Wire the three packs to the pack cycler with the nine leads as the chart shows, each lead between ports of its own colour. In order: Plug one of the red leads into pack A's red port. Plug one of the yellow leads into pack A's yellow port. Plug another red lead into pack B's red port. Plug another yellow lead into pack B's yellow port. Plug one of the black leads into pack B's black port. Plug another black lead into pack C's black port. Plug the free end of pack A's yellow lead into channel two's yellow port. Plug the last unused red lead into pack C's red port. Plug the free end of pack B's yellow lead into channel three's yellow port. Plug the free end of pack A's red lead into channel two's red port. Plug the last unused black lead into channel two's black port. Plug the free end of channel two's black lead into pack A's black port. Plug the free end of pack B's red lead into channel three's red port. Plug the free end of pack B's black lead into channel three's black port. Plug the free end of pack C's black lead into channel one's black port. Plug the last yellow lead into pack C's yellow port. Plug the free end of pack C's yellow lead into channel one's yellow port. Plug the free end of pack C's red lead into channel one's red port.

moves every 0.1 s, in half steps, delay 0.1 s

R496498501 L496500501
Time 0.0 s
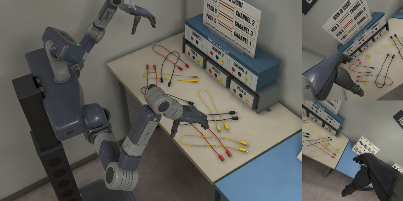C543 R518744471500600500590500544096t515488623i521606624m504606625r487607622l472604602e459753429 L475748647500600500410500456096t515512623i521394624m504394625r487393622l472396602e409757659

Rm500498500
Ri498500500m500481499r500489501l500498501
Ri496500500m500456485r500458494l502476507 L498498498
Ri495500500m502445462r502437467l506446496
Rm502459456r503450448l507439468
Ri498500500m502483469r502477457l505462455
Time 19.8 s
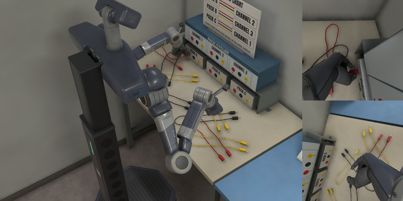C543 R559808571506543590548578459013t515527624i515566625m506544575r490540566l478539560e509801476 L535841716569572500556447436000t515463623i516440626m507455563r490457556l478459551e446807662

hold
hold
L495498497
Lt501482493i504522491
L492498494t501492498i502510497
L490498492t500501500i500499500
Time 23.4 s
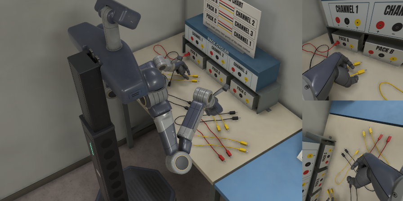C543 R559808571506543590548578459013t515527624i515566625m506544575r490540566l478539560e509801477 L532841662556581485475500403013t515473624i515433626m507457574r490460566l479461560e425825623

L508506500500498498500
L520514499500496498500
L529520500500494500500
L531522501500492500500
L525524501
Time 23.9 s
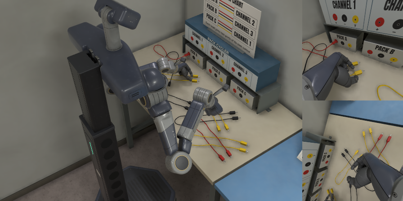C543 R559807571506543590548578459013t515527624i515566625m506544575r490540566l478539560e509801477 L538844662557581487478500402013t515473624i515433626m507457574r490460566l479461560e426824630

L514524499500498498500
L508520498
L503516497
hold
L500504498
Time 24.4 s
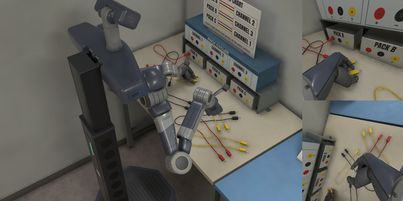C543 R559807570506543590548578459013t515527624i515566625m506544575r490540566l478539560e509801476 L541850662558580488480500402013t515473624i515433626m507457574r490460566l479461560e429823634

hold
Li500500499
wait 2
L498502500t499496500i500503500
L498500500500500498500t499495500
hold
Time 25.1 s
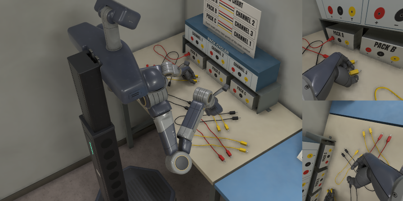C543 R559808570506543590548578459013t515527624i515566625m506544575r490540566l478539560e509801477 L542850662559580488480500402010t516471625i515435625m507457574r490460566l479461560e429823634

Lt499495500i500503501
Lt499495500i500503501
L498498500t499495500i500505500
L498490500t499495500i500507500e501496512
L498476500t499499499i500503499e502496518
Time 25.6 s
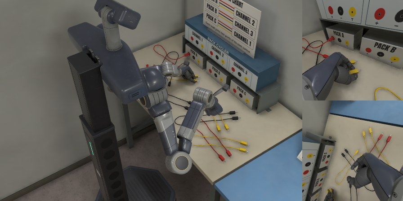C543 R559807570506543590548578459013t515527624i515566625m506544575r490540566l478539560e509801477 L542849662559580488480500402003t515465625i515439626m507457574r490460566l479461560e429823634

L497454505498496500500t501492497i502509497r500500499l500500499e510494524
L494434510492490500500t502485494i503515494m500500497r500500497l500500497e519488537
L492410520485480497500t502485495i502513495e531480554
L489398531477470497500t501488496i501511496m500500497r500500497l501500497e544472566
L485412542469462497500t502487496i502513496m500500497r500500497l501499498
